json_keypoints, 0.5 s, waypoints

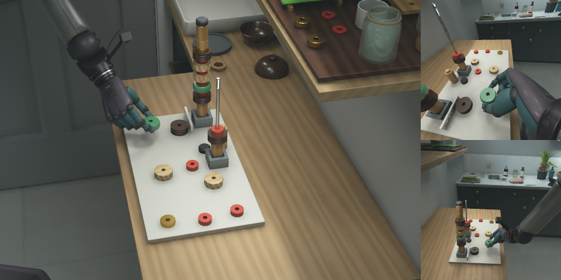R 475 203 67, 62 15 -77, 24 -97 0, 23, tips 15 19 124, 16 70 126, 6 44 68, -10 40 60, -21 40 55. Base. Camera 815 -1091 1061, -12 78 -62, 99 15 1
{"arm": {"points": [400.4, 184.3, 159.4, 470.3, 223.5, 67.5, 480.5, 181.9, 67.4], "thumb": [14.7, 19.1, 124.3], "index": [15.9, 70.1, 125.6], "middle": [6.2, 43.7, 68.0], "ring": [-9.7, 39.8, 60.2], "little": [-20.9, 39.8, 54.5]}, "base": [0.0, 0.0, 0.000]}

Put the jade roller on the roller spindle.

{"arm": {"points": [454.2, 129.7, 270.2, 523.8, 166.5, 178.6, 532.1, 140.0, 178.4], "thumb": [16.8, 38.9, 120.4], "index": [18.1, 50.4, 120.4], "middle": [6.2, 43.7, 64.0], "ring": [-9.8, 40.8, 57.8], "little": [-21.2, 40.6, 51.9]}}
